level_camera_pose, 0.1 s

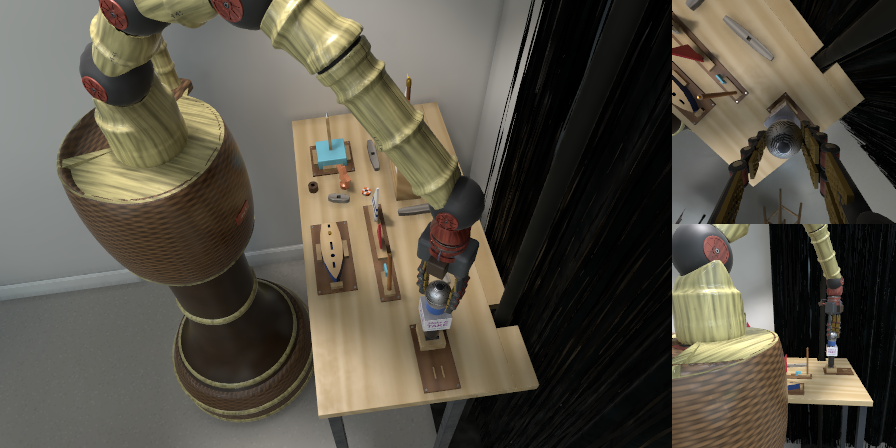R 134 878 488, -1 100 1, 84 1 -54, 49. Camera 1098, -6 80 60, 100 7 0
R534720372499600501584501446049

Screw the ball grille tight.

R534720372500600501551501414040
